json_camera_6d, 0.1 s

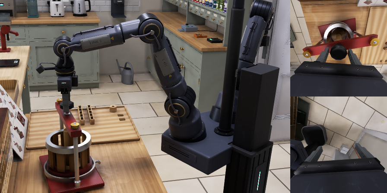R 623 -212 2107, -3 93 36, 73 -22 64, 110. L -293 32 1428, -2 93 36, -11 -36 93, 63. Base. Camera 1704, 3 -93 -36
{"right": {"position": [0.623, -0.212, 2.107], "rotation": [-0.680, -0.278, 0.679, 0.733, -0.224, 0.642], "gripper": 0.110}, "left": {"position": [-0.293, 0.032, 1.428], "rotation": [-0.993, 0.020, -0.114, -0.114, -0.357, 0.927], "gripper": 0.063}, "base": [0.000, 0.000, 0.000]}

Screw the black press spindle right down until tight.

{"right": {"position": [0.623, -0.212, 2.107], "rotation": [-0.680, -0.277, 0.679, 0.733, -0.223, 0.642], "gripper": 0.110}, "left": {"position": [-0.293, 0.032, 1.428], "rotation": [-0.813, 0.192, -0.549, -0.581, -0.304, 0.755], "gripper": 0.063}, "base": [0.000, 0.000, 0.000]}
